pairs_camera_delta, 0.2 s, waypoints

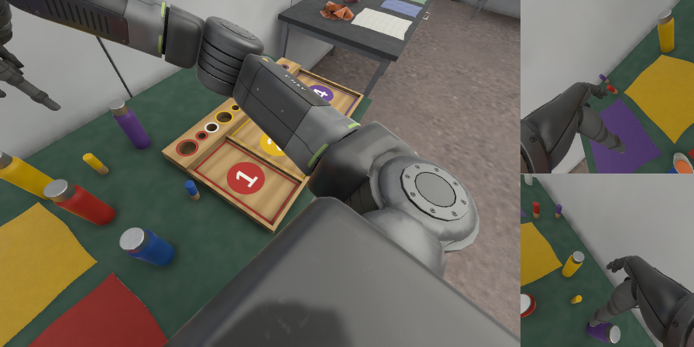R -441 -138 366, -6 53 85, -98 -18 4, 96, tips 15 -12 123, 24 104 125, 6 106 125, -10 40 66, -21 39 60. L -611 247 163, -6 53 85, 68 64 -35, 96, tips 15 12 123, 24 -104 125, 6 -106 125, -10 -40 69, -21 -38 62. Base. Head -43 54. Camera 1315, 6 -53 -85

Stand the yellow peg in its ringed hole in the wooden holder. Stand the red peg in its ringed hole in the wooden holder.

R: position x=-1 y=+2 z=+4 grip=-15 thumb thumb_x=+0 thumb_y=+12 thumb_z=+1 index index_x=+0 index_y=-14 index_z=+1 middle middle_x=+0 middle_y=-12 middle_z=+0 ring ring_x=+0 ring_y=-1 ring_z=+0 little little_x=+1 little_y=+0 little_z=+0 | L: position x=-5 y=-4 z=+3 rotation rx=+0.0 ry=+0.3 rz=+0.4 grip=-15 thumb thumb_x=+0 thumb_y=-11 thumb_z=+1 index index_x=+0 index_y=+14 index_z=+1 middle middle_x=+0 middle_y=+12 middle_z=+0 ring ring_x=+0 ring_y=-1 ring_z=-3 little little_x=+0 little_y=-1 little_z=-2
